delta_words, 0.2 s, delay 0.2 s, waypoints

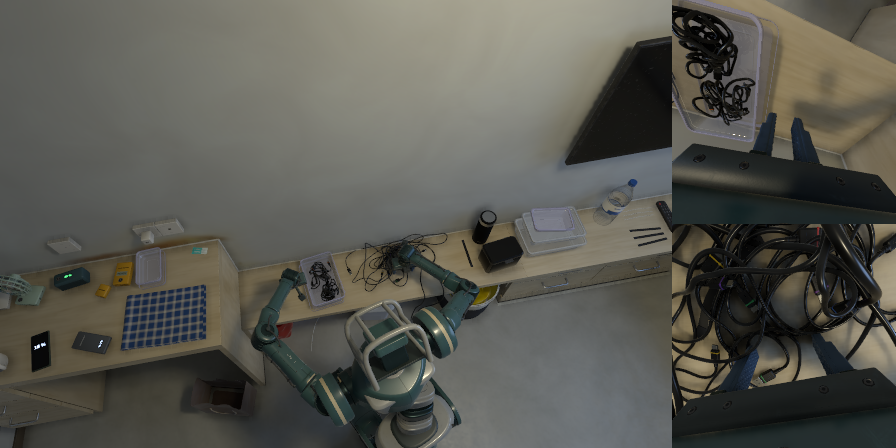R 186 1983 885, -2 100 5, 99 1 16, 75. L -312 1857 771, -7 97 23, -96 0 -29, 22. Base. Camera 1998, -6 86 50, 100 7 0

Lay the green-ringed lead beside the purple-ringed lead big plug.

R right 1 down 3 away 2 tipaway 0 L right 0 tipaway 0 B499500500
